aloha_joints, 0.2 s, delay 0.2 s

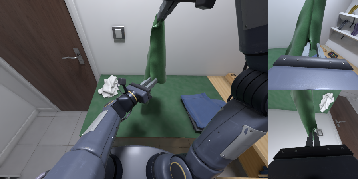R joints -9 23 72 44 -62 106 -154, 439 -90 1380, 60 23 -76, -27 96 8, 4. L joints -112 42 -86 135 155 55 -119, 386 -86 1140, 70 -72 5, -69 -64 34, 22. Torso joints 451. Base. Head 0 49. Camera 50 -1 1462, 66 0 -75, 0 -100 0
[-1.947, 0.730, -1.497, 2.365, 2.699, 0.963, -2.072, 0.20, -0.150, 0.393, 1.261, 0.765, -1.086, 1.851, -2.687, 0.03, 0.451, 0.000, 0.000, 0.000, 0.000, 0.851]

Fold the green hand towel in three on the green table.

[-1.927, 0.725, -1.496, 2.364, 2.684, 0.974, -2.071, 0.01, -0.150, 0.393, 1.262, 0.765, -1.086, 1.851, -2.690, 0.01, 0.451, 0.000, 0.000, 0.000, -0.001, 0.851]
